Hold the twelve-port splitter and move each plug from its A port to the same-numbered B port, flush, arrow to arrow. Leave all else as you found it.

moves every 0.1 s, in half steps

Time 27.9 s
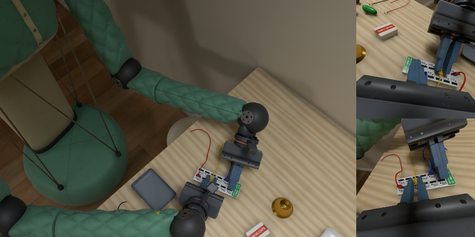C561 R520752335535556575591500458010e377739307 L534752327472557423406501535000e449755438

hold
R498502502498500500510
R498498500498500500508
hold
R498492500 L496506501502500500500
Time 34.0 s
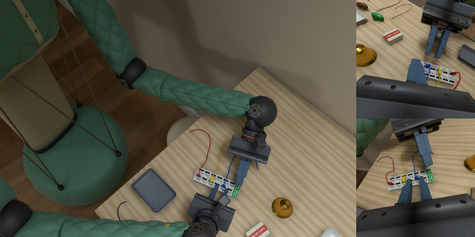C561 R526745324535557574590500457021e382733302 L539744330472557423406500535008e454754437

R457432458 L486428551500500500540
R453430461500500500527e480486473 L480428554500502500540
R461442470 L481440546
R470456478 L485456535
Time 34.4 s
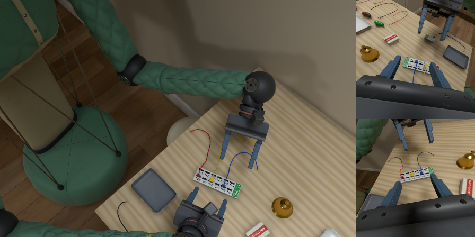C561 R517731316536557574590500456070e376731295 L536730340472558423406500535070e454754441

R484476488 L491478520500500500500
hold
hold
hold
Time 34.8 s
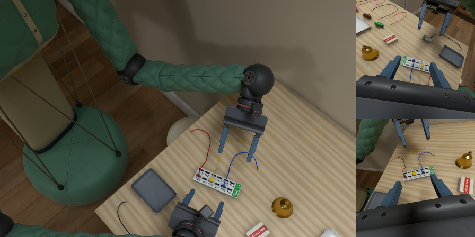C561 R515729314536557574590500456070e375730294 L535727342472558423406500535070e454755442

L498496502
hold
L498496502
R498496502 L498496502
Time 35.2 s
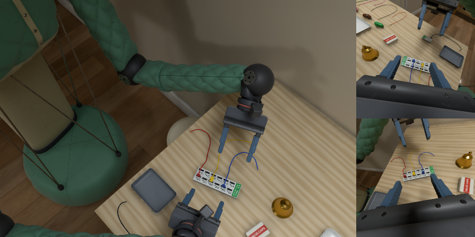C561 R515729314535557574590500457070e375730294 L535727342472558423406500535070e454755442

hold
hold
R498498502
hold
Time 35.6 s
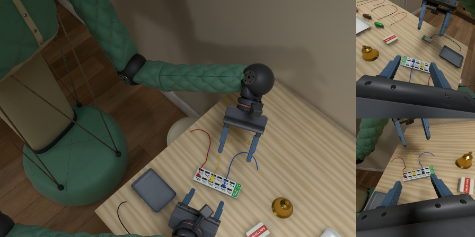C561 R515728315535557574590500457070e375730294 L535727342472558423406500535070e454755442

hold
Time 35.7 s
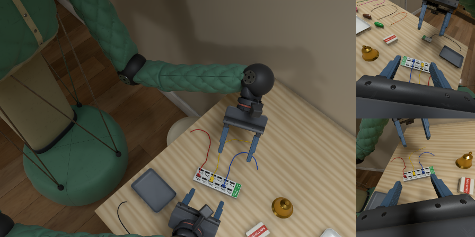C561 R515729315535557574590500457070e375730294 L535727342472558423406500535070e454755442

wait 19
R498496502
done
